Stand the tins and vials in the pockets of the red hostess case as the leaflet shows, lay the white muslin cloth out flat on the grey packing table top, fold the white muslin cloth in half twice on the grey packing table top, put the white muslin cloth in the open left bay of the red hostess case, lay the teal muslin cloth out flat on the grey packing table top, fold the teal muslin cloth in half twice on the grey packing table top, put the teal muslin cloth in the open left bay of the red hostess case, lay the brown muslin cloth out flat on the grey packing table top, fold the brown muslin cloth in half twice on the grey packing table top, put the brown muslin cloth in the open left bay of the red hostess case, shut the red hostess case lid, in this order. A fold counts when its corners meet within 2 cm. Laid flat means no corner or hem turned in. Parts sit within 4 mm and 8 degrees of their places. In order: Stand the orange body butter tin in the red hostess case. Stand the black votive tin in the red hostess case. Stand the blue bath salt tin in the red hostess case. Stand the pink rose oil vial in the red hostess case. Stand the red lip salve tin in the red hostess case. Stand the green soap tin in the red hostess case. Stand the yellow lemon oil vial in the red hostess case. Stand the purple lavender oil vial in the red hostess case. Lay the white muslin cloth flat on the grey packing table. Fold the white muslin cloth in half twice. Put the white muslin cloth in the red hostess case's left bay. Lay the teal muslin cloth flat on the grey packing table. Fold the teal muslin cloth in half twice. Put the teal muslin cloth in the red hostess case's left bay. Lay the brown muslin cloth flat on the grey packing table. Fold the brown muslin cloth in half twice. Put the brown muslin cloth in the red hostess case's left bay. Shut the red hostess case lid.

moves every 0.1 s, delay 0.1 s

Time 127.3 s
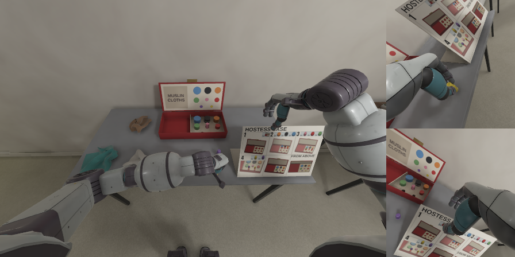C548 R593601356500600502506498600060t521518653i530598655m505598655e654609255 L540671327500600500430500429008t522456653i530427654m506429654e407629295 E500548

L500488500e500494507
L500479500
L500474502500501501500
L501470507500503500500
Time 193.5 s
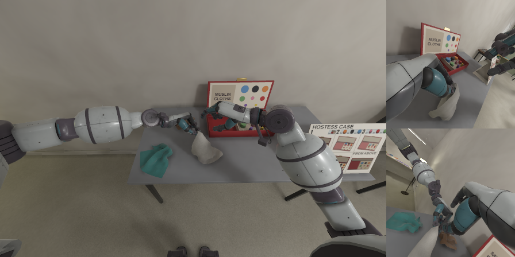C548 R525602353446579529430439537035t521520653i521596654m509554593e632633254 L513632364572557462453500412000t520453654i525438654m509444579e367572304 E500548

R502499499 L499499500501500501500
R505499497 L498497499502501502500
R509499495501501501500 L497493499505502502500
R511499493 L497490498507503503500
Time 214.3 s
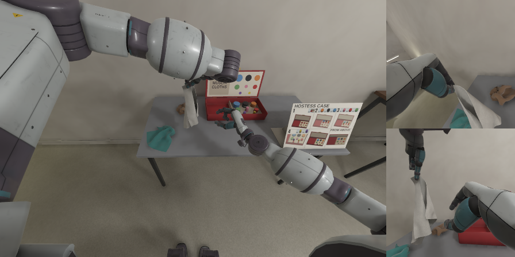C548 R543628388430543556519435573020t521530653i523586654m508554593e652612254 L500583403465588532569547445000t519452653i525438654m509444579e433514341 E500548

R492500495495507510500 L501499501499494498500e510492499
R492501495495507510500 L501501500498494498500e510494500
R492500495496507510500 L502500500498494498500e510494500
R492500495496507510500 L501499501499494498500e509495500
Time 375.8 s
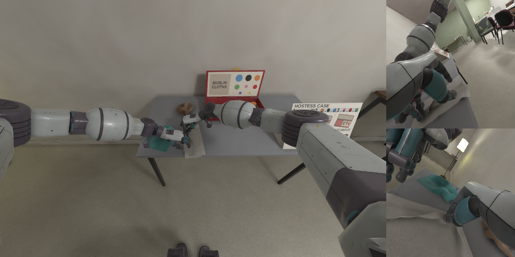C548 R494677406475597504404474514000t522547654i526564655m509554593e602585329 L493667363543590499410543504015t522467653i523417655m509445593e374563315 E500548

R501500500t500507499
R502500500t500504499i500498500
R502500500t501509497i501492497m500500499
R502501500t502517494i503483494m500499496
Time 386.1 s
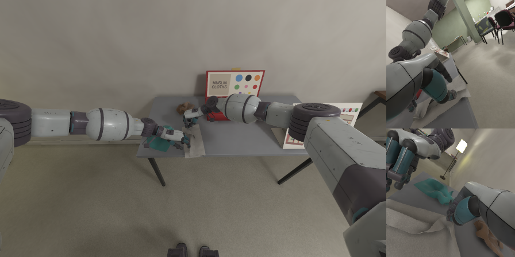C548 R497667408475597504404474514000t520548654i526564655m509555581e606578330 L493667363543590498410543504015t522467653i523417655m509445593e375563315 E500548

Rt500503499i499502500m500500507
Rt501504499m500500504
hold
Rt501504499
hold
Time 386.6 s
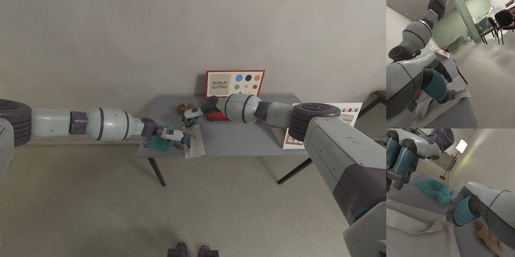C548 R497667409475597504404474514000t520547653i526563655m509554590e606578330 L493667363543590499410543504015t522467653i523417655m509445593e375563315 E500548

Ri500503501
hold
hold
R502500501500501500500t501505498i501499499m500500498
R503500502499503500500t501508498i501494498
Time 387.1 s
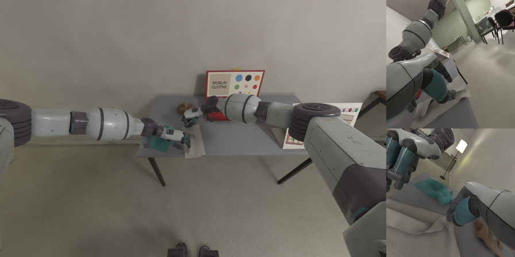C548 R497667409475597504404474514000t520549653i526566656m509554590e606578330 L493667363543590499410543504015t522467653i523417655m509445593e375563315 E500548

R505500503499505499500t501510497i501492497m500500496
R507501504499506498500t500503499i499502500m500500496
R508501506499508498500t500502499i499503501m500500498
R509502506499509497500i500504501m500500502
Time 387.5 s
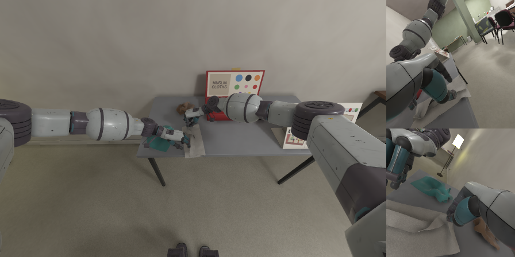C548 R500667410477597505405476522000t520548653i526563655m509554586e608576330 L493667363543590499410543504015t522467653i523417655m509445593e375563315 E500548

R509501507499509497500m500500503
R509500507499509497500t501503499i501499500m500500501e503481505
R509502506499510497500i500501500e501479505
R510502507499510497500i500501500e500479505
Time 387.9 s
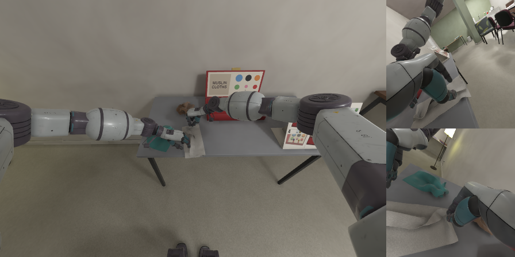C548 R504667413482598505408481535000t520548653i527564655m509554588e609570331 L493667363543590498410543504015t522467653i523417655m509445593e374563315 E500548

R509499507500509497500t501503499m500500499e498478505
R509502505499509497500t501503499e495477507
R509502506499509497500e492475508
R510501508499509497500e490473508
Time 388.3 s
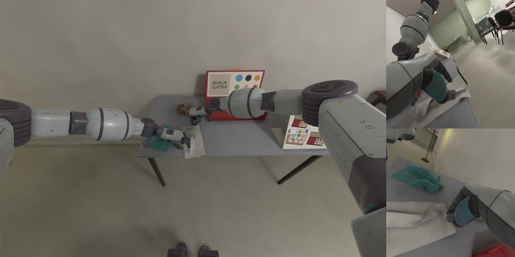C548 R508668416486599506413485548000t520548653i527563655m509554587e608561333 L493667363543590498410543504015t522467653i523417655m509445593e374563315 E500548

R509501507499509497500e487471509
R509502506499509497500
R508501506499508497500i500502500
R506500505500507498500
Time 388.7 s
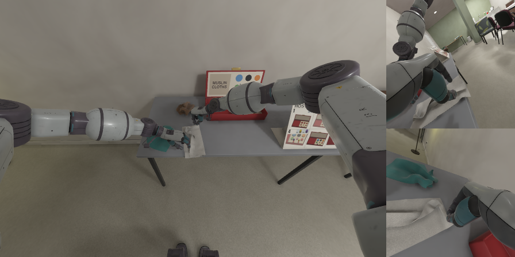C548 R512669418491599506420489559000t520548653i527563655m509554587e603550337 L493667363543590498410543504015t522467653i523417655m509445593e375563315 E500548

R505500504500505498500t501503499
R504501502500503498500i500503500
Rt500503499
hold
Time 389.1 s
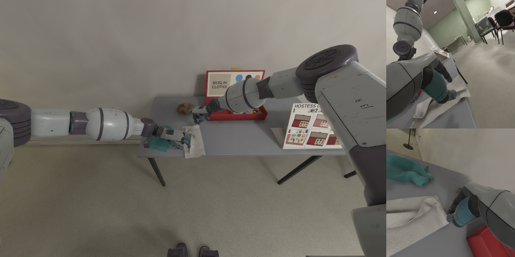C548 R514669420493600506424491564000t520548653i527563655m509554587e598543339 L493667363543590499410543504015t522467653i523417655m509445593e375563315 E500548

hold
Rm500500499
hold
hold
R500499501
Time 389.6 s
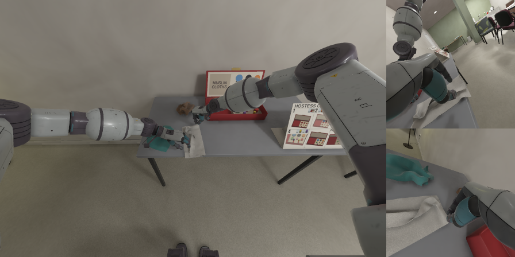C548 R514669420494600506424491564000t520548653i527563655m509554586e597542339 L493667363543590499410543504015t522467653i523417655m509445593e374563315 E500548

hold
R500500500
hold
hold
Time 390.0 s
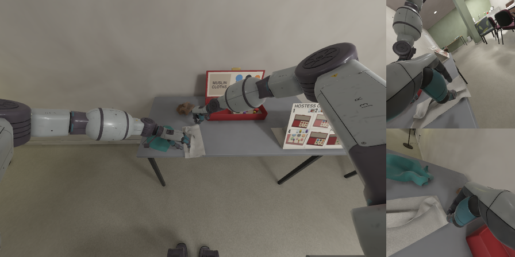C548 R514669420494600506424491564000t520548653i527563655m509554586e597542339 L493667363543590499410543504015t522467653i523417655m509445593e374563315 E500548

hold
hold
Rt500502498
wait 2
R500500500499500500500 L499499504500501501500
L497498508
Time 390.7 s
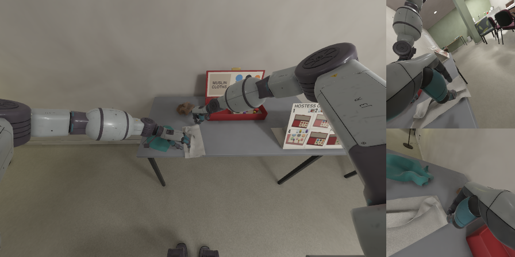C548 R514669420494600506424491564000t520547651i527562655m509554586e597542339 L493667363543590498410543504015t522467653i523417655m509445593e374563315 E500548

R500501499499500499500 L495497515500501501500
R499503498499500498500t501503500 L494496519500502501500
R498503497499500498500 L493495525500502501500
R499503497498500498500 L493496528500502502500
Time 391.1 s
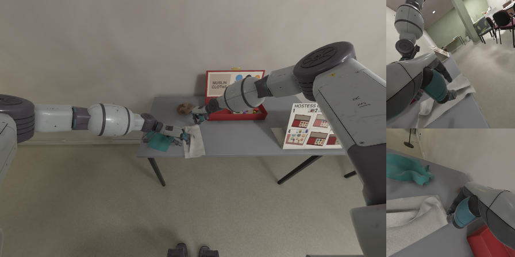C548 R514669419495600505424493564000t520547652i527562655m509554586e596541340 L491665370541591497409541506015t522467653i523417655m509445593e377561317 E500548

R500504497498500498500 L493497529500502502500
R500505497498500498500 L495497530500502502500
R499506497498500498500 L496498530
R499507497498500498500 L496498530500501501500
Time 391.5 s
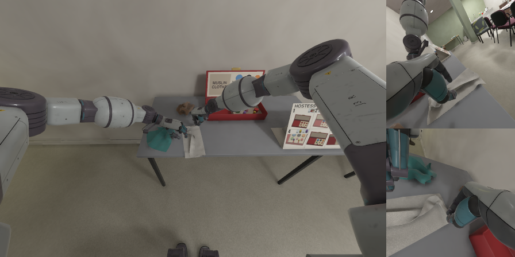C548 R514671418498600502423497564000t520547652i527562655m509554586e593540341 L488664383539592496408539509015t522467653i523417655m509445593e383560322 E500548

R500507498499500498500 L496499530
R500508498 L498500531501500501500
R500508498 L500502530
R500509498 L501504530500500501500e526506514
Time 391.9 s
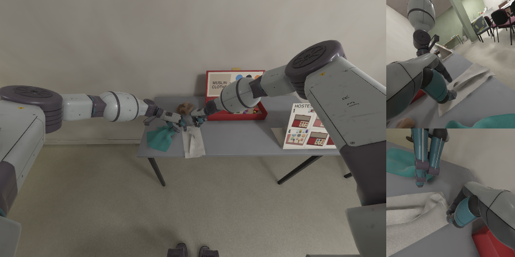C548 R514674417500600501423500564000t520547652i527562655m509554586e591541341 L487664394538592496408539510015t522467653i523417655m509445593e391562327 E500548

R500508500 L502508530
R500507501 L504510529
R500507500 L504513523
R500506499 L504511518
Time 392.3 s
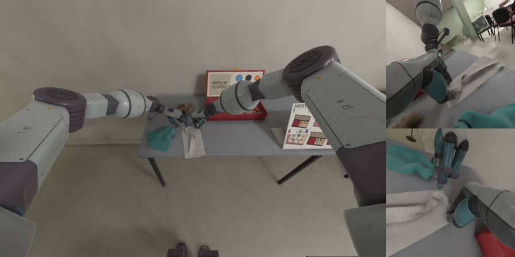C548 R514678416500600500423500564000t520547652i527562655m509554586e590544341 L488668408538592495408538510015t522467653i523417655m509445593e403567332 E500548

R500504500 L503507513
R499503500 L502505509
L501503505
R500500500t501513497i501493497
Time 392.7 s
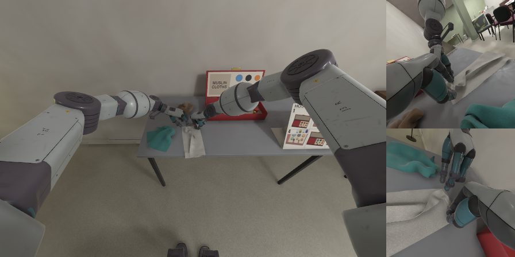C548 R513680416500600500423500564000t520547652i527562655m509554586e590546342 L489670414538593496408538510015t522467653i523417655m509445593e411572335 E500548

Rt503522493i503483492m500500498
Rt504527490i504478489m500500497
Rt504526490m500500496
Rt506519493i498488493m500500496
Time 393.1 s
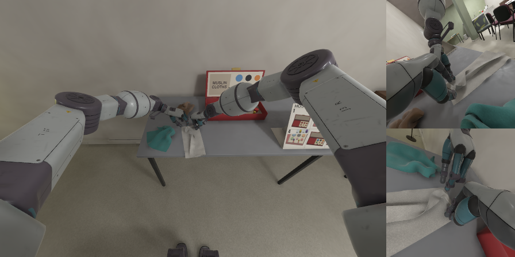C548 R514680416500600501423500564000t515558649i530554652m509554584e590546342 L489671414537593496408538510015t522467653i523417655m509445593e412572335 E500548

Rt510517494i503485492m500501497
Rm500501497
Rt511516494i503487494
Rt510513496i502491496m500501497
Rt509505499i502497499m500501497 L500501500
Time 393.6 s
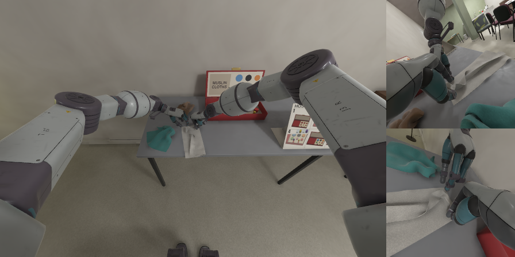C548 R514680416500600501423500564000t512559649i527555652m509556580e590546341 L489671414537593496408538510015t522467653i523417655m509445593e412572335 E500548

Rt508498502i501504502m500501497 L500502499
Rt506494502i499507503m500500499 L501503498
Rt505494502i499506502m500498503 L502504497
Rt505492502i499509503m500498508 L502505496
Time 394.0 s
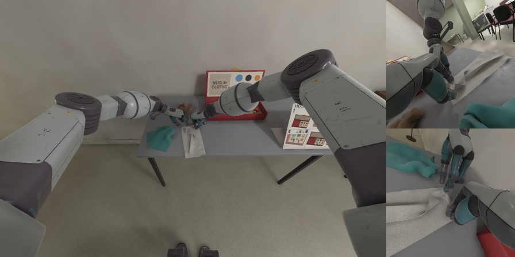C548 R514680416500600501423500564000t513558650i529558653m509557577e590546341 L489671413537593496408538510015t522467653i523417655m509445593e411572335 E500548

R500501500t505496501i500506502m500498508 L503506496
Rt505496501i501506502 L503507498
L504507499
L505506500
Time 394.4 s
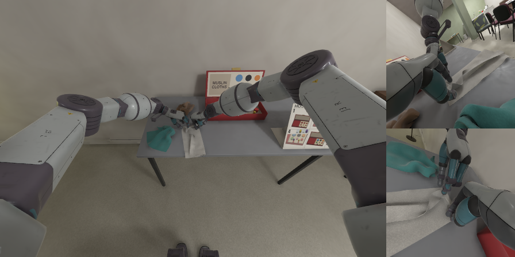C548 R514680416500600501423500564000t513556649i529557653m509554585e590546342 L491674412537593496408538510015t522467653i523417655m509445593e412574335 E500548

Rt504495502i501507503 L505505500
L504504500
R500501500t504498502i500501501 L502503500
Rt504509498i501489496
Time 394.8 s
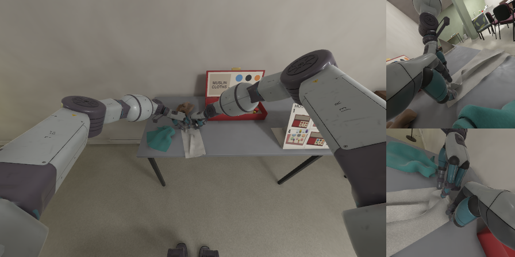C548 R514680416500600501423500564000t515553650i530563655m509554585e590546341 L492676412537593496408538510015t522467653i523417655m509445593e414575335 E500548

Rt505519494i501480491m500500499 L500501500
Rt506522492i502477489m500500497
Ri503478489m500500496
Rt510520493m500500496
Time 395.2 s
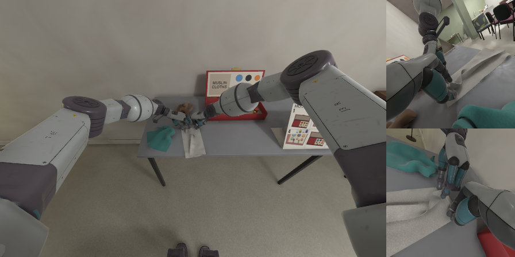C548 R514680416500600501423500564000t512556650i526559653m509554584e590546341 L493677412537593496408538510015t522467653i523417655m509445593e414576335 E500548

Ri505479490
Rt511518494i504485493m500501497
hold
Rt512518494i503484492
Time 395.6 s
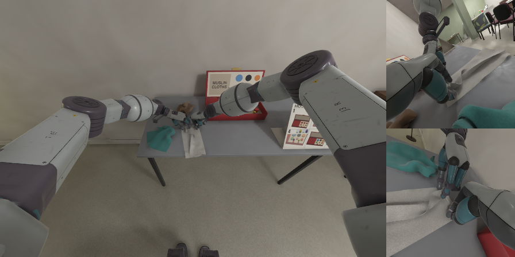C548 R514680416500600501423500564000t512559650i527554652m509556581e590546341 L493676412537593496408538510015t522467653i523417655m509445593e414576335 E500548

Lt500498501i501505500
Lt500496501i501507500
Rm500499501 Lt500496500i501507499
Rm500499500 Lt500494500i501507500
Rm500499499 Lt499494500i500505500
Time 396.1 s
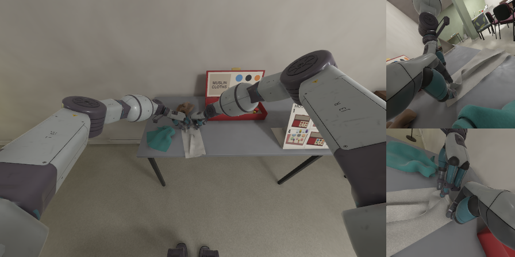C548 R514680416500600501423500564000t512559650i527554652m509556580e590546341 L493676412537593496408538510008t522463654i524424655m509445593e414576335 E500548

Rt511518493 Lt500495500i500505500
Lt500495500i501506500
Rt508493503i498511504m500499501 Lt500494500i501506500
Rt508492503i499511504m500499506 Li501506500
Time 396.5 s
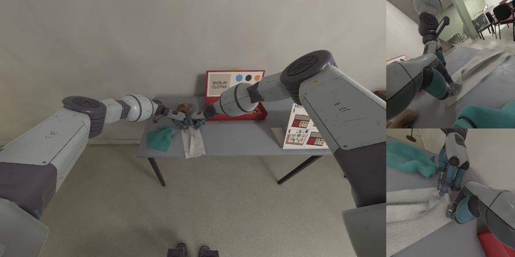C548 R514680416500600501423500564000t512559650i527554652m509556580e590546341 L493676412537593496408538510000t521457654i524430655m509445593e414576335 E500548

Rt510509498i502493497m500499507 Lt500494500i501506499
Rt511519493i504482491m500500503 Lt500494499i501506498
Rt511520493i503482491m500500497 Lt500492499
Ri502483491 Lt501489496i501512496m500500498
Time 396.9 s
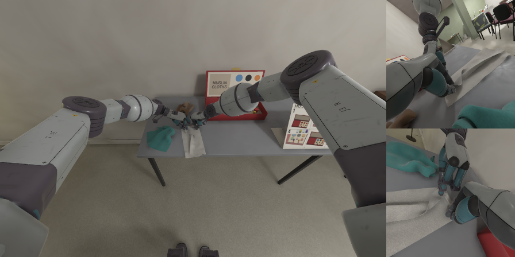C548 R514680416500600501423500564000t513558650i529555652m509555586e590546341 L493676412537593496408538510000t521454654i525434655m509445593e414576335 E500548

Ri503484492m500500496 Lt502480493i503521492m500501496
Lt504474489i505528488
Rt509493503i498511504m500500497 Lm500500496
Rm500498502 L501500500m500500496
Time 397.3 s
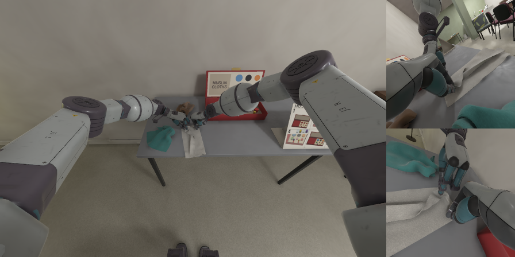C548 R514680416500600501423500564000t512559650i527554651m509556582e590546341 L493677412538593496408538510000t519452653i525437655m509446590e414576335 E500548

Rt511519493i503483491m500499500 Lt506474490m500500496
Rm500500499 Li504525488m500500496
Rm500501497 Lm500500496
L501500501m500500496
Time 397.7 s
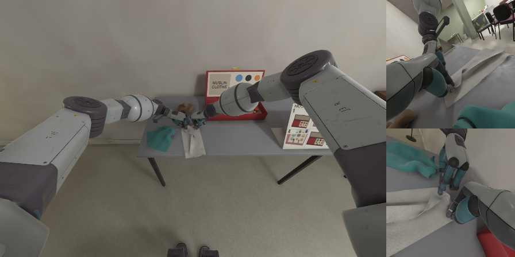C548 R514680417500600501423500564000t512559650i527553651m509556582e590546342 L493677412538593496408538510000t517450653i526438654m509446585e414576335 E500548

Lm500500496
Rm500499498 Li503523489m500499497
L500500500m500499498
Lm500499499
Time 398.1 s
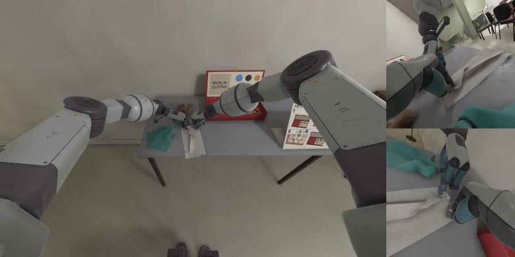C548 R514680416500600500423500564000t512559650i527553651m509556581e590546341 L493677412537593496408538510000t514448652i527441654m509446580e414576335 E500548

Rm500500498 L501501499m500499499
L501501500
hold
hold
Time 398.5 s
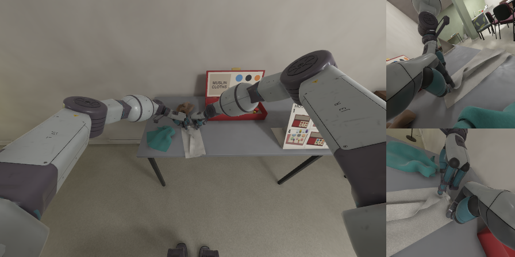C548 R514680416500600501423500564000t512559650i527553651m508557580e590546341 L494677412537593496408538510000t513448652i527441653m509444579e415576335 E500548

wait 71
R500498500t511514495i502489495m500499501
R500496500t509500499i499503500m500500502
R500495500t506486502i497517503m500496508
Rt506485503i498516503m500499508
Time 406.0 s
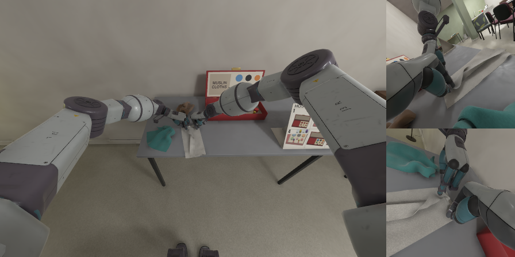C548 R514679416500600501423500564000t512558650i527554652m508556580e590546341 L494677412537593496408538510000t513448652i527441653m509444579e415576335 E500548

R500499499t506484504i497520504m500500508
Rt506486503i498519504m500501507
Rt505494501i499508501
R499501500m500500502
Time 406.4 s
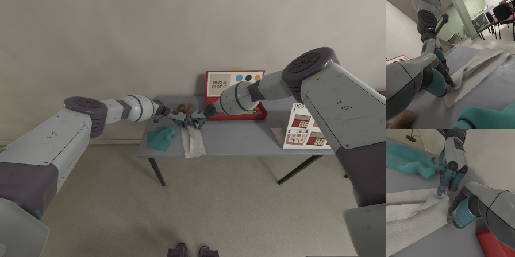C548 R514679416500600501423500564001t517542653i524573654m508555590e590545341 L494677412537593496408538510000t513448652i527441653m509444579e415576335 E500548

R500502500m500500501
R500503500
hold
R500502500
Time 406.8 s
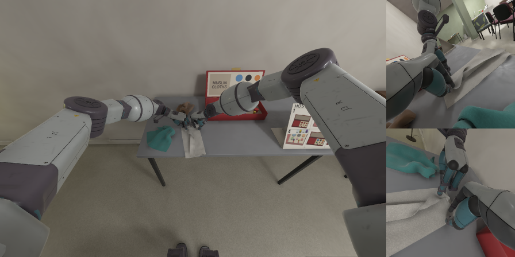C548 R514679416500600501423500564005t521540653i524576655m508555593e590545341 L494677412537593496408538510000t513448652i527441653m509444579e415576335 E500548

hold
hold
hold
hold
hold
Ri499500500
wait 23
Ri500499501
hold
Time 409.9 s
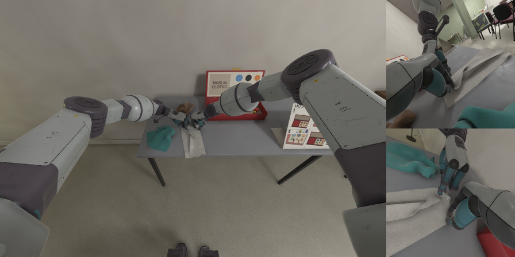C548 R514680416500600501423500564005t521540653i524576655m508555593e590546341 L493677412537593496408538510000t513448652i527442653m509444579e415576335 E500548

hold
hold
hold
Ri500501499
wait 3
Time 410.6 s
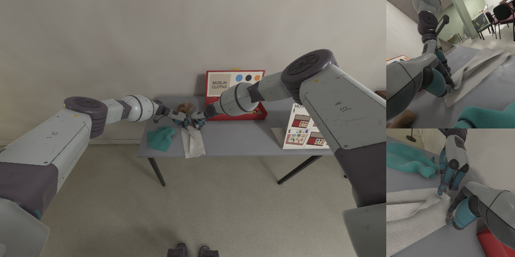C548 R514680416500600501423500564005t521540653i524575655m508555593e590546341 L494677412537593496408538510000t513448652i527442653m509444579e415576335 E500548

hold
hold
hold
hold
hold
hold
Ri500501500
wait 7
Ri499500501
hold
hold
hold
hold
hold
hold
Ri500501499
hold
hold
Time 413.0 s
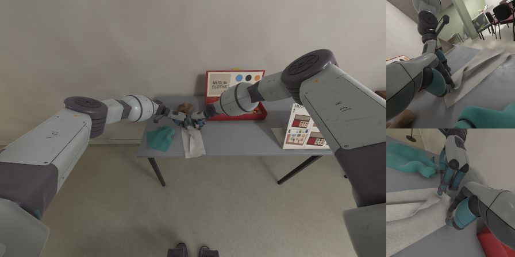C548 R514680416500600501423500564005t521540653i524576655m508555593e590546342 L493677412537593496408538510000t513448652i527442653m509444579e415576335 E500548

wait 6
Ri500500501
hold
hold
hold
hold
Ri500500499
hold
R500502500
R500502500
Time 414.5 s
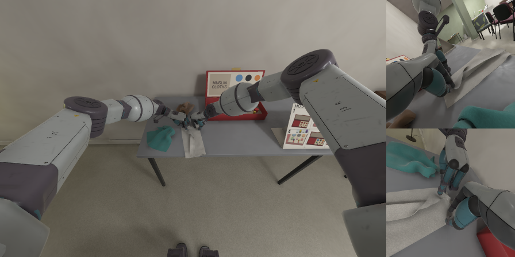C548 R514680416500600501423500564005t521540653i524576654m508555593e590546341 L494677412537593496408538510000t513448652i527442653m509444579e415576335 E500548

R500502500
hold
Ri500501501
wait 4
L499499501
Ri499502500 L498497501
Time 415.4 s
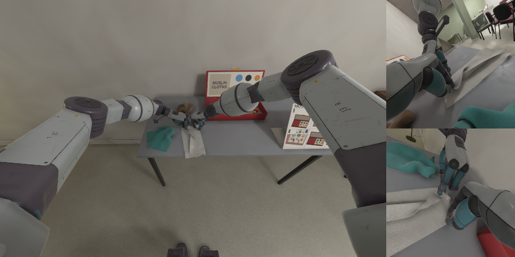C548 R514680417500600501423499564005t521540653i524575655m508555593e590546342 L493677412537593496408538510000t513448652i527442653m509444579e415576335 E500548

L497496502
Ri499503501 L496496503
L495496504
L494496505
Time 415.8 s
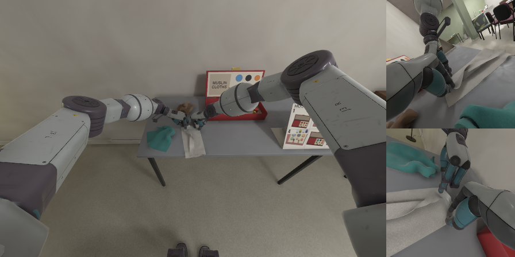C548 R514680417500600501423499564005t521540653i524575655m508555593e590546342 L492675413537593496408538510000t513448652i527442653m509444579e414575335 E500548

L493497505
L493499505
L493501506
L493502506
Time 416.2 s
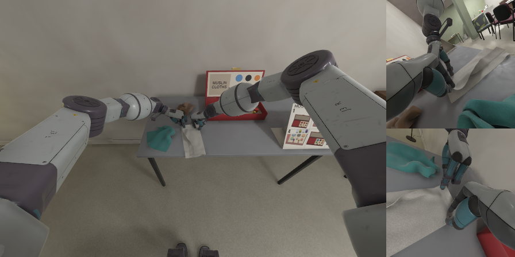C548 R514680417500600501423499564005t521540653i524575655m508555593e590546342 L489674415537593496408538510000t513448652i527442653m509444579e414575335 E500548

L494503505
Ri499503500 L495503504
L497502503
L498501502
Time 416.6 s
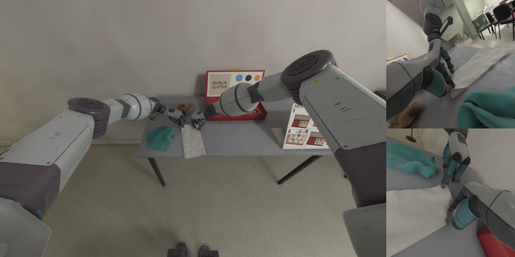C548 R513680417500600501423499564005t521540653i524576655m508555593e590546342 L487675416538593496408538510000t513447652i527442653m509444579e416577335 E500548

hold
hold
hold
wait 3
Re505507498
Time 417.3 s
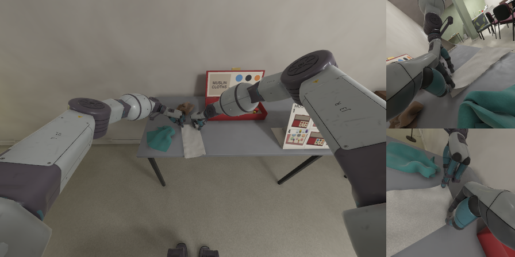C548 R513680416500600501423499564006t521540653i524577655m508555593e590546342 L486676417537593496408538510000t513447652i527442653m509444579e417578335 E500548

Ri500501500e509511497
Re510512496
Re512514496
Ri500500501e513517495
